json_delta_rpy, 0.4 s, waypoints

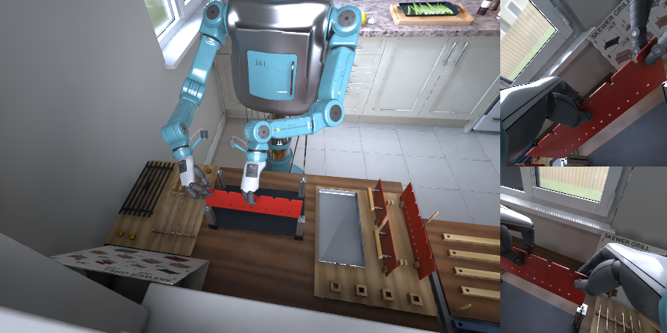R 627 -67 251, -1 51 -86, 98 18 9, 0, tips 16 38 124, 22 51 126, 4 52 124. L 602 75 239, 9 2 -100, -98 -18 -9, 0, tips 15 -40 124, 21 -51 125, 5 -52 126. Base. Camera 996 273 921, -59 -28 -76, -34 94 -8

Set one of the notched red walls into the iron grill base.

{"right": {"position": {"x": 1.0, "y": 0.2, "z": -8.2}, "rotation": {"roll": 0.0, "pitch": -0.1, "yaw": 0.1}, "thumb": {"thumb_x": 0.6, "thumb_y": 13.8, "thumb_z": -5.3}, "index": {"index_x": -2.3, "index_y": -12.4, "index_z": -5.2}, "middle": {"middle_x": 0.1, "middle_y": -1.8, "middle_z": -0.9}}, "left": {"position": {"x": -0.4, "y": -0.2, "z": -5.4}, "rotation": {"roll": -0.1, "pitch": 0.0, "yaw": 0.0}, "thumb": {"thumb_x": 5.7, "thumb_y": -33.1, "thumb_z": -17.1}, "index": {"index_x": -1.8, "index_y": 21.1, "index_z": -11.0}, "middle": {"middle_x": 0.1, "middle_y": 11.1, "middle_z": -6.1}}}
